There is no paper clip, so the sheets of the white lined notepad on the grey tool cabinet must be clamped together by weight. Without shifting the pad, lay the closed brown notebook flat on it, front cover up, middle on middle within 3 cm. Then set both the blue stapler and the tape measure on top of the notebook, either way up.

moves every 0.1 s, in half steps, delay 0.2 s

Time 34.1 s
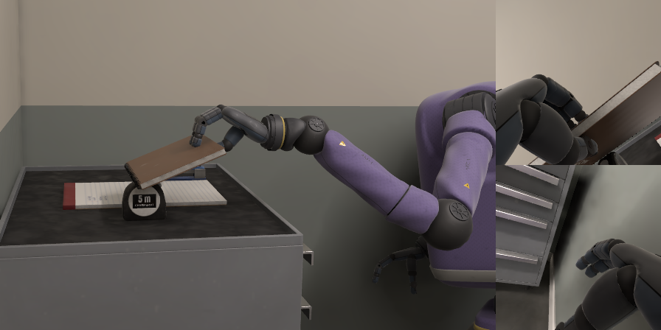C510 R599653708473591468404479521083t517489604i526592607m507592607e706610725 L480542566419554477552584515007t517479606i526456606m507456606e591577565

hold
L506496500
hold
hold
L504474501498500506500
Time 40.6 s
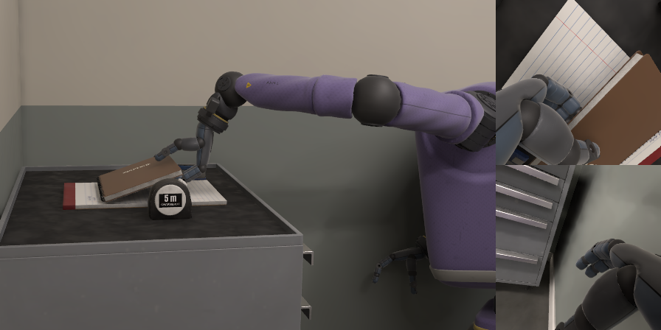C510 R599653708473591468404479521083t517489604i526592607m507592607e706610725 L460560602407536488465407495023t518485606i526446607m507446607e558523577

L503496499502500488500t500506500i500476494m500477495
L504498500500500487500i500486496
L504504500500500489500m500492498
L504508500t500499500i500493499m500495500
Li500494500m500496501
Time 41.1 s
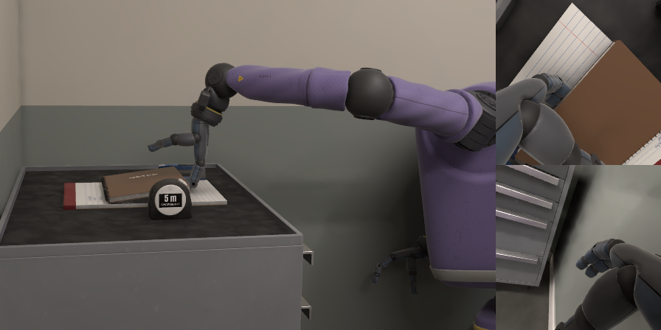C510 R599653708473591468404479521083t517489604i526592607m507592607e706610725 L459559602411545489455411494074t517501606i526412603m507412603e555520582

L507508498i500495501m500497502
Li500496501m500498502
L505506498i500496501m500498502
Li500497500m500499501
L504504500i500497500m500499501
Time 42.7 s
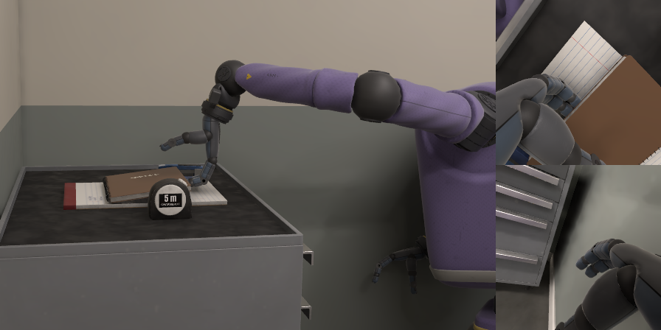C510 R599653708473591468404479521083t517489604i526592607m507592607e706610725 L466558602412547489453412494068t517501606i526417607m507417607e558521578

L516478502515482506500m500501500
L508472501523468508500
L508466503531460509500
L508470507537456509500
L507480509543452510500
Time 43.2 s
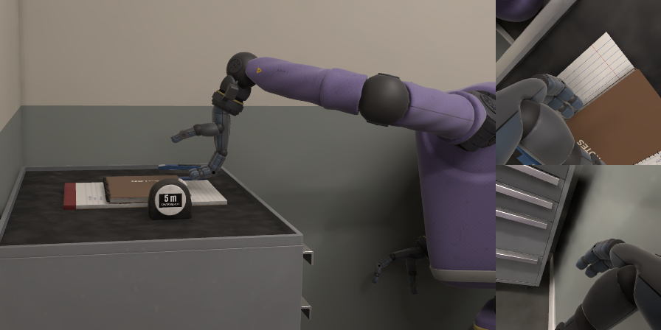C510 R599653708473591468404479521083t517489604i526592607m507592607e706610725 L470553603413545480460412476066t517501606i526419607m507419607e561522574

L507490511548450509500
L508496514549450505500
L506500517552452502500
L502500522554454499500
L500500523555456495500e499514497
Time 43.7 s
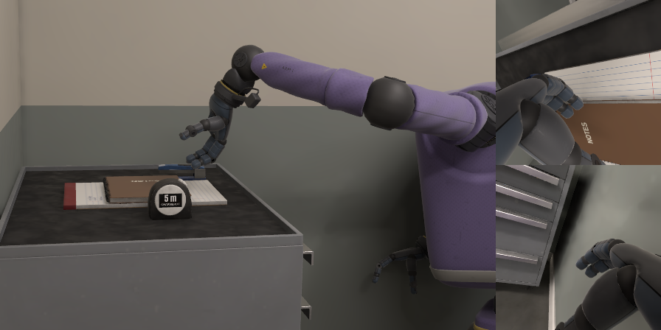C510 R599653708473591468404479521083t517489604i526592607m507592607e706610725 L471550605423552463488431429066t517501606i526419607m507419607e562523572

L498500527557458491500e497510501
L498500527558460487500
L495494530559462486500
L493492531556462482500
L492490533555464478500
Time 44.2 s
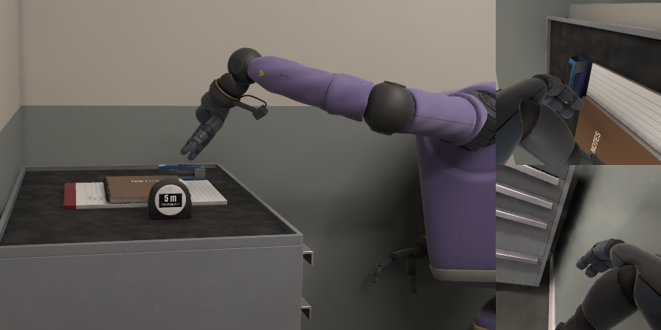C510 R599653708473591468404479521083t517489604i526592607m507592607e706610725 L471552612442576469518476405066t517501606i526419607m507419607e562525571

L493486531554468475500
L494484528550472474500
L495484524543476476500
L497486518536482479500
L500488513523488485500
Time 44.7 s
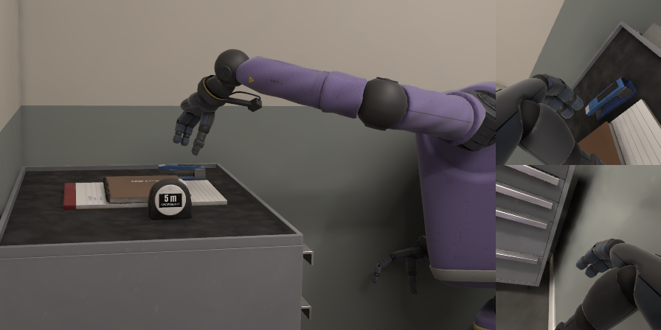C510 R598653708473591468404479521083t517489604i526592607m507592607e706610725 L469550621469595501549516414066t517501606i526419607m507419607e559523575

L502490507511494493500
hold
hold
hold
L503504516493514506500t500498500i500502500m500501500
L500510534488526510500t500488501i500508500m500504500
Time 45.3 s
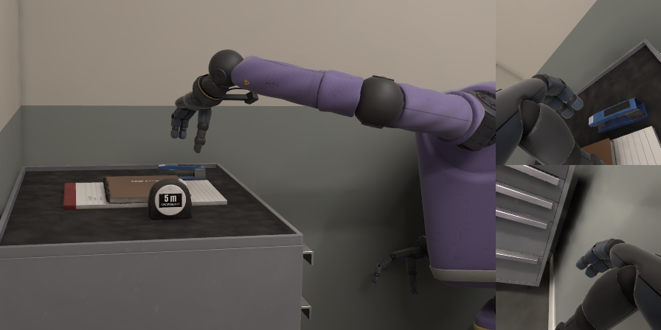C510 R599653708473591468404479521083t517489604i526592607m507592607e706610725 L468549623476597510555522419066t517501606i526419607m507419607e558523576

L497514544485532512500t500497500i500502500m500501500
L497514544485532512500t500487500i500510499m500505500
L497516544485532512500t500502499i500501500m500501500
L499522542485532512500t500494500i500508500m500504500
L499536532488524508500t500506499i500498500m500498500
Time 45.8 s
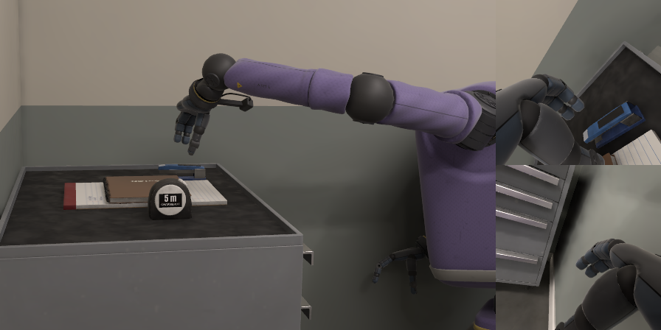C510 R599653708473591468404479521083t517489604i526592607m507592607e706610725 L467553632469595506532516406051t517491606i526425607m507425607e553522583

L501550522493516506500
Re497502501 L503550510e493510508
L503538503e494504504
L504516501500500500500e494500504
L504504501
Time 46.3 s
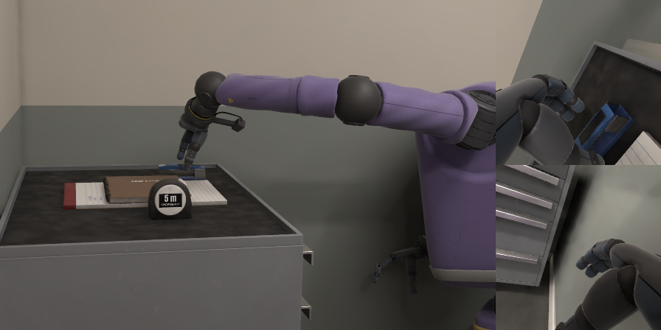C510 R598653708473591468404479521083t517489604i526592607m507592607e706610725 L466564638465594504515510402056t517496605i526424607m507424607e551524586

hold
hold
Lt500493500i500505500m500505500
hold
Lt500493500i500505500m500505500
Lt500494500i500505500m500505500
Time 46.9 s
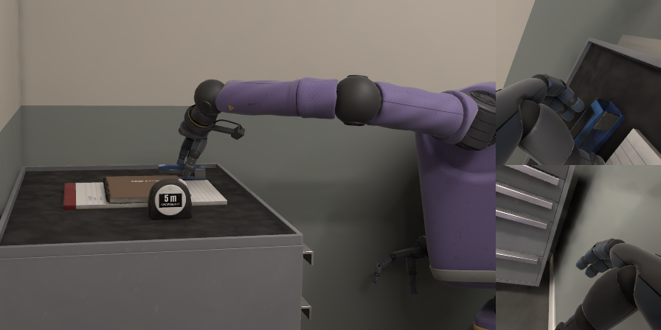C510 R599653708473591468404479521083t517489604i526592607m507592607e706610725 L466566639465594504515510402055t517495605i526424607m507424607e550524587

Li500505500m500505500
Lt500496500i500505500m500505500
Lt500497500i500505500m500505500
Lt500497500i500505500m500505500
Lt500497500i500505500m500505500
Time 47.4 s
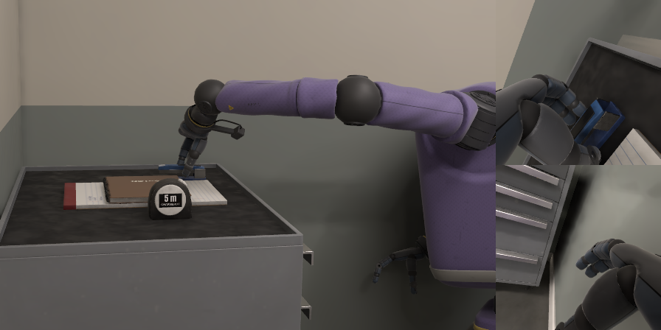C510 R599653708473591468404479521083t517489604i526592607m507592607e706610725 L466566639465594504515510402038t517487605i526432607m507432607e550524587

Lt500497500i500505500m500505500
Lt500496500i500505500m500505500
Li500505500m500505500
Lt499502500i500505500m500505500
Li500505500m500505500
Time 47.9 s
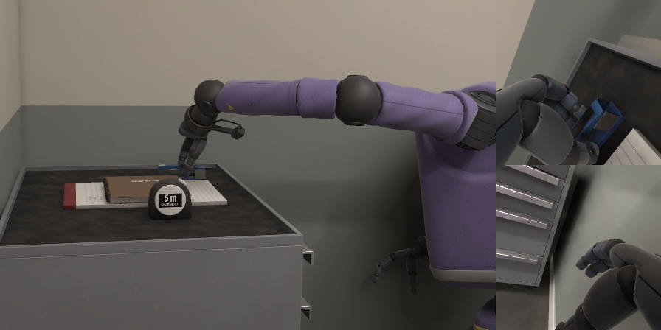C510 R599653708473591468404479521083t517489604i526592607m507592607e706610725 L466566639465594504515510402027t517482605i526440607m507440607e550524587

Li500505500m500505500
Lt500501500i500505500m500505500
Li500505500m500505500
Li500505500m500505500
Li500505500m500505500
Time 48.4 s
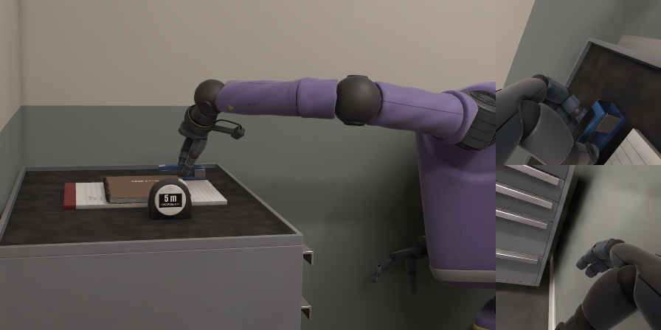C510 R599653708473591468404479521083t517489604i526592607m507592607e706610725 L466566639465594504515510402021t517484605i526447607m507447607e550524587

Li500505500m500505500
Lt501491499i500504498m500502499
Lt501483497i500507496m500502498
Lt502477495i500510494m500504497
Lt501481496i500511494m500505497
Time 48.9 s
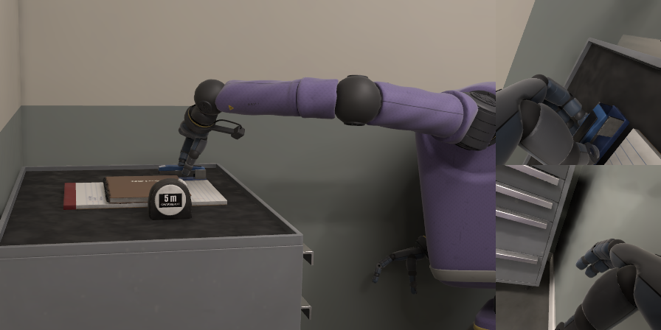C510 R599653708473591468404479521083t517489604i526592607m507592607e706610725 L466566639465594504515510402015t517484605i526453607m507453607e550524587

Lt501480495i500514493m500508497
hold
hold
hold
hold
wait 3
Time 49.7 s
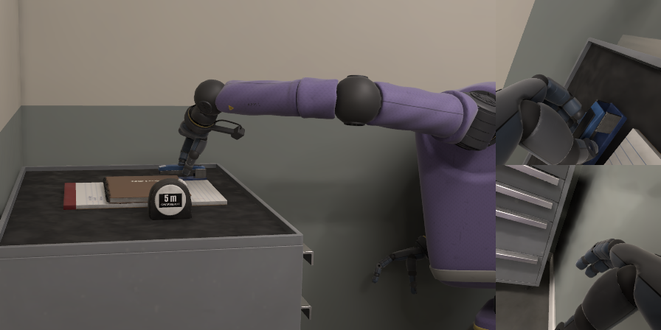C510 R599653708473591468404479521083t517489604i526592607m507592607e706610725 L466566638465594504515510402012t517480606i526453606m507453607e550524587

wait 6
L504492501t500480495
L504474501
L503452497500498500500
L498440478500488500500
L493444455500476500500t499481495i500514494m500508497
L487466431500464500500
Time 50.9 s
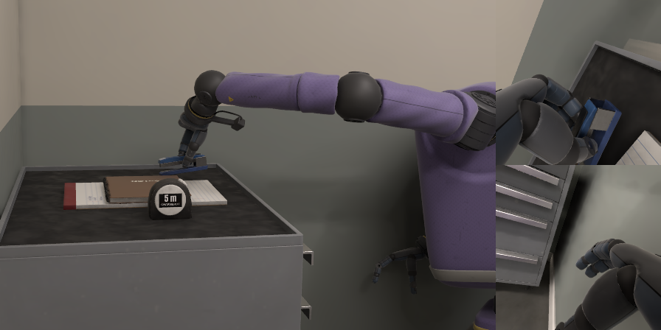C510 R598653708473591468404479521083t517489604i526592607m507592607e706610725 L466560638465594504517510402009t518478605i526454606m507454606e551522587

L483490419500458500500i500514493
L481500414500454500500
L481500414500454500500
L481498414500454500500
L481500414498454499500
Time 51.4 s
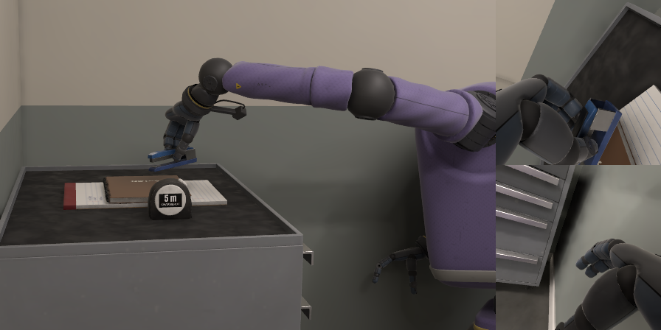C510 R599653708473591468404479521083t517489604i526592607m507592607e706610725 L461555617466594491550510414009t518479606i526454607m507454607e555520581

L482500421497458501500
L485498431499462502500t498480494i500513493
L489498445500470500500
L492498459498478499500
L497496480498488499500
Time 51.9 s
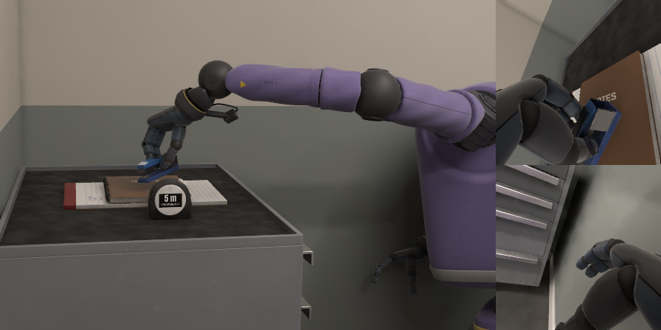C510 R599653708473591468404479521083t517489604i526592607m507592607e706610725 L455556596472594479579510439009t518479606i526454607m507454607e558520578

hold
L504496501
hold
L504496501499500502500
L503502503497500507500
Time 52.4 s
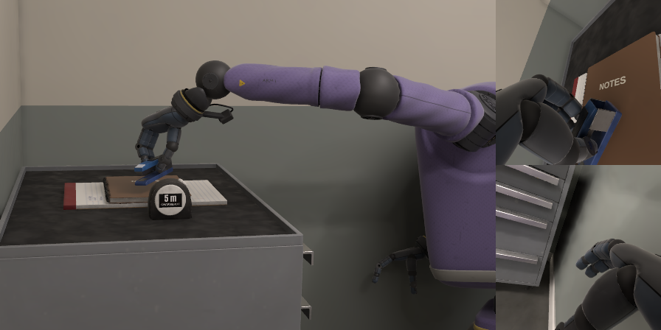C510 R599653708473591468404479521083t517489604i526592607m507592607e706610725 L454556592474594476583509445009t517479606i526454607m507454607e557520579

L504508506493498514500
L506512507491498518500
L505512508493500519500
L504514506496500511500
L502514505498500506500
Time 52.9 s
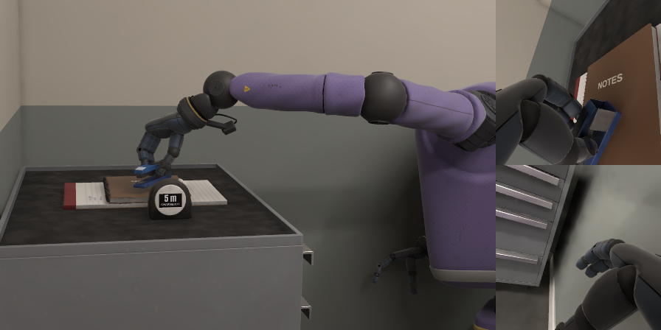C510 R599653708473591468404479521083t517489604i526592607m507592607e706610725 L454559592465589472582515445009t517479606i526454607m507454607e560521575

L503510503
hold
hold
hold
Lt498485496i500510495m500506497
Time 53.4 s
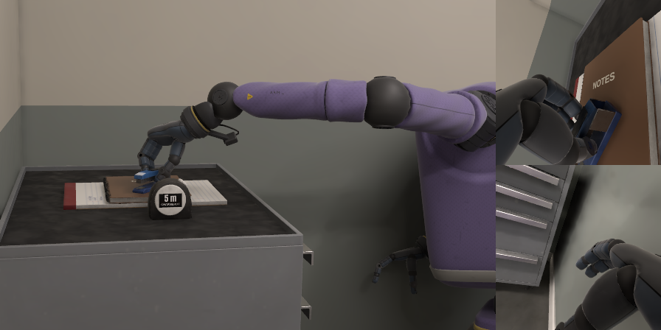C510 R599653708473591468404479521083t517489604i526592607m507592607e706610725 L454561593461587471582518445009t517479606i526454607m507454607e561523573

Lt499495499i500503498m500502499
Lt500501500i500499500m500499500
Lt500503500i500497500m500497500
Lt500505500i500495500m500495500
L504498500t500515499i500481499m500479499
Lt500524500i500469500m500468499
Lt500518500m500474499
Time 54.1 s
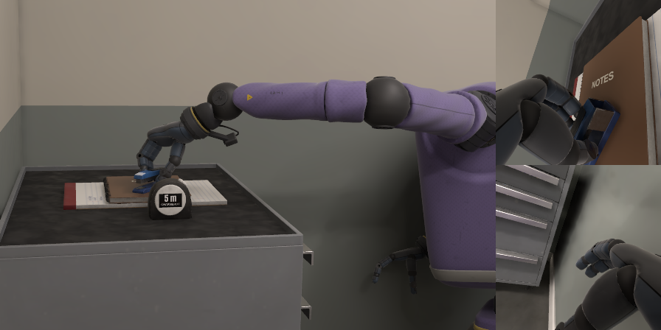C510 R598653708473591468404479521083t517489604i526592607m507592607e706610725 L454562593461587470582518445018t517483606i526449607m507449607e561523573

Lt500507499i500485499m500485499
Lt500499499
Lt500498500
hold
hold
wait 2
